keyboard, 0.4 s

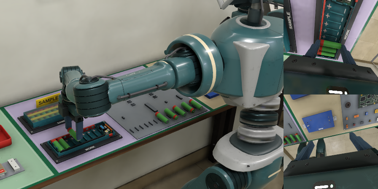R 439 713 1652, 1 100 0, 80 -1 60, 110. L -186 877 1203, 1 100 0, 60 0 -80, 63. Base. Camera 934, 2 52 86, 100 -5 0

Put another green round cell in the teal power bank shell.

L> a11 f7 s7 x10
